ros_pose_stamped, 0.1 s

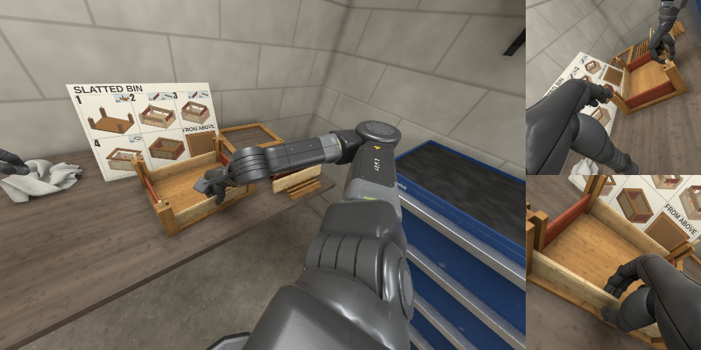R 409 -308 56, 6 7 -100, 97 -22 4, 16, tips 15 31 124, 24 62 125, 6 62 125, -10 40 64, -22 40 58. L 578 21 213, 1 -35 -94, -2 94 -35, 96, tips 15 12 123, 21 -106 124, 4 -106 125, -13 -107 122, -28 -104 102. Base. Head -54 36. Camera 125 -73 475, 37 -66 -65, -80 -58 13
right_pose: {position: {x: 0.4090, y: -0.3080, z: 0.0560}, orientation: {x: -0.781, y: -0.623, z: -0.044, w: 0.007}}
right_gripper: {position: 0.0162}
right_thumb: {thumb_x: 0.0146, thumb_y: 0.0308, thumb_z: 0.1243}
right_index: {index_x: 0.0239, index_y: 0.0618, index_z: 0.1251}
right_middle: {middle_x: 0.0064, middle_y: 0.0622, middle_z: 0.1254}
right_ring: {ring_x: -0.0096, ring_y: 0.0403, ring_z: 0.0643}
right_little: {little_x: -0.0217, little_y: 0.0396, little_z: 0.0580}
left_pose: {position: {x: 0.5781, y: 0.0212, z: 0.2128}, orientation: {x: -0.011, y: 0.984, z: -0.179, w: 0.002}}
left_gripper: {position: 0.0960}
left_thumb: {thumb_x: 0.0151, thumb_y: 0.0120, thumb_z: 0.1231}
left_index: {index_x: 0.0211, index_y: -0.1057, index_z: 0.1242}
left_middle: {middle_x: 0.0040, middle_y: -0.1062, middle_z: 0.1253}
left_ring: {ring_x: -0.0125, ring_y: -0.1069, ring_z: 0.1216}
left_little: {little_x: -0.0281, little_y: -0.1044, little_z: 0.1022}
base: {forward: 0.0000, left: 0.0000, turn_left: 0.000}
head: {pan: -0.951, tilt: 0.620}

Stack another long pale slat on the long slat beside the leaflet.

right_pose: {position: {x: 0.4080, y: -0.3078, z: 0.0636}, orientation: {x: -0.781, y: -0.623, z: -0.044, w: 0.007}}
right_gripper: {position: 0.0158}
right_thumb: {thumb_x: 0.0148, thumb_y: 0.0310, thumb_z: 0.1236}
right_middle: {middle_x: 0.0072, middle_y: 0.0626, middle_z: 0.1248}
right_ring: {ring_x: -0.0096, ring_y: 0.0403, ring_z: 0.0651}
right_little: {little_x: -0.0216, little_y: 0.0397, little_z: 0.0589}
left_pose: {position: {x: 0.5782, y: 0.0212, z: 0.2127}, orientation: {x: -0.011, y: 0.984, z: -0.179, w: 0.002}}
base: {forward: 0.0002, left: 0.0002, turn_left: 0.000}
head: {pan: -0.949, tilt: 0.620}
